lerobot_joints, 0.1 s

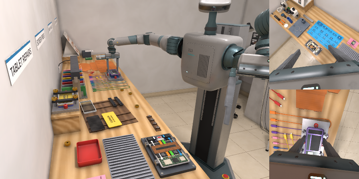R joints 94 110 -102 70 -89 83 -112, 190 -892 806, 0 0 -100, -95 30 0, 76. L joints -13 122 19 108 -84 69 -117, 576 538 1104, 41 25 -88, 52 -85 0, 128. Torso joints 610. Base. Camera 1042 697 1361, -53 -76 -39, -82 57 1
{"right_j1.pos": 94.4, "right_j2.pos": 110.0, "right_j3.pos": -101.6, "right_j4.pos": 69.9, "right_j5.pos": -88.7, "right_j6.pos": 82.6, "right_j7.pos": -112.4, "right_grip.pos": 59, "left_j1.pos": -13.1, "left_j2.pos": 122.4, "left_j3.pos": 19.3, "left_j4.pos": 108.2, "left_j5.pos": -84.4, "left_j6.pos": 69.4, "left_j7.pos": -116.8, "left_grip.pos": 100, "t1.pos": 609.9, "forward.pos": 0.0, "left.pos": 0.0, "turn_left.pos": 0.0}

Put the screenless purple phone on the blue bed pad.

{"right_j1.pos": 94.5, "right_j2.pos": 109.9, "right_j3.pos": -102.1, "right_j4.pos": 69.9, "right_j5.pos": -88.5, "right_j6.pos": 82.2, "right_j7.pos": -112.4, "right_grip.pos": 51, "left_j1.pos": -13.1, "left_j2.pos": 122.4, "left_j3.pos": 19.3, "left_j4.pos": 108.2, "left_j5.pos": -84.4, "left_j6.pos": 69.4, "left_j7.pos": -116.8, "left_grip.pos": 100, "t1.pos": 610.0, "forward.pos": -0.1, "left.pos": -0.1, "turn_left.pos": 0.0}
